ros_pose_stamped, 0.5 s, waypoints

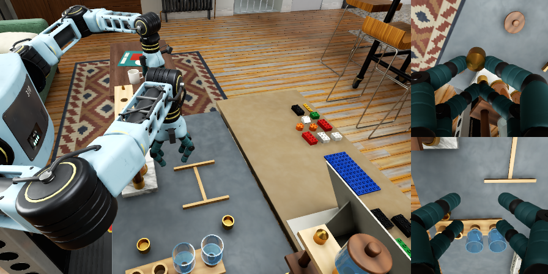R 448 -117 235, 1 -1 -100, 100 2 1, 41, tips 19 -28 131, 19 29 131, -19 29 131, -19 -28 131. L 446 283 234, 1 0 -100, 50 -87 1, 14, tips 19 11 129, 19 -19 131, -19 -4 130, -19 5 130. Base. Camera 406 -601 731, 20 72 -67, 97 -25 2
right_pose: {position: {x: 0.4477, y: -0.1171, z: 0.2347}, orientation: {x: 0.701, y: 0.713, z: 0.000, w: 0.005}}
right_gripper: {position: 0.0407}
right_thumb: {thumb_x: 0.0188, thumb_y: -0.0284, thumb_z: 0.1307}
right_index: {index_x: 0.0186, index_y: 0.0285, index_z: 0.1312}
right_middle: {middle_x: -0.0186, middle_y: 0.0285, middle_z: 0.1311}
right_ring: {ring_x: -0.0186, ring_y: -0.0283, ring_z: 0.1312}
left_pose: {position: {x: 0.4460, y: 0.2834, z: 0.2338}, orientation: {x: 0.966, y: 0.257, z: 0.005, w: 0.002}}
left_gripper: {position: 0.0140}
left_thumb: {thumb_x: 0.0192, thumb_y: 0.0109, thumb_z: 0.1295}
left_index: {index_x: 0.0186, index_y: -0.0192, index_z: 0.1307}
left_middle: {middle_x: -0.0186, middle_y: -0.0042, middle_z: 0.1300}
left_ring: {ring_x: -0.0186, ring_y: 0.0049, ring_z: 0.1300}
base: {forward: 0.0000, left: 0.0000, turn_left: 0.000}

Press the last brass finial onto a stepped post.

right_pose: {position: {x: 0.4538, y: -0.1175, z: 0.2315}, orientation: {x: 0.702, y: 0.712, z: -0.003, w: 0.002}}
right_gripper: {position: 0.0412}
right_thumb: {thumb_x: 0.0188, thumb_y: -0.0286, thumb_z: 0.1308}
right_index: {index_x: 0.0186, index_y: 0.0285, index_z: 0.1306}
right_middle: {middle_x: -0.0186, middle_y: 0.0287, middle_z: 0.1304}
right_ring: {ring_x: -0.0186, ring_y: -0.0293, ring_z: 0.1306}
left_pose: {position: {x: 0.4522, y: 0.2827, z: 0.2311}, orientation: {x: 0.966, y: 0.257, z: 0.002, w: 0.000}}
left_gripper: {position: 0.0002}
left_thumb: {thumb_x: 0.0187, thumb_y: -0.0155, thumb_z: 0.1140}
left_index: {index_x: 0.0186, index_y: 0.0236, index_z: 0.1013}
left_middle: {middle_x: -0.0186, middle_y: 0.0323, middle_z: 0.0986}
left_ring: {ring_x: -0.0186, ring_y: -0.0314, ring_z: 0.0986}
base: {forward: 0.0016, left: 0.0002, turn_left: 0.000}
